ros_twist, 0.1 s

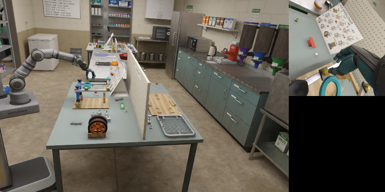R 630 -23 211, 0 0 -100, 100 9 0, 28, tips 13 18 105, 18 59 105, 3 60 105. Base. Camera -45 -1762 831, 56 74 -38, 82 -57 8

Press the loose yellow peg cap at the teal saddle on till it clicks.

twist: {linear: {x: -0.002, y: -0.001, z: 0.020}, angular: {x: 0.00, y: 0.00, z: 0.00}}
gripper: {position: 0.033}
thumb: {thumb_x: 0.000, thumb_y: 0.000, thumb_z: 0.000}
index: {index_x: 0.000, index_y: 0.000, index_z: 0.000}
middle: {middle_x: 0.000, middle_y: 0.000, middle_z: 0.000}
cmd_vel: {linear: {x: 0.000, y: 0.000}, angular: {z: 0.00}}
